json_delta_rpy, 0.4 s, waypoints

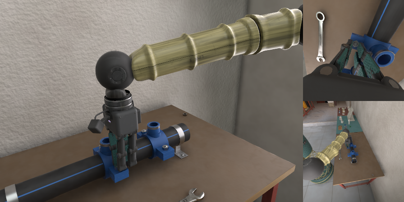R 722 -2 97, 0 0 -100, 100 5 0, 16. Camera 250 182 453, 80 -46 -37, -51 -86 -4

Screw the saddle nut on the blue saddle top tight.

{"arm": {"position": {"x": -12.4, "y": 4.2, "z": -0.3}, "rotation": {"roll": 0.0, "pitch": -0.1, "yaw": -37.8}, "grip": 0.08}}
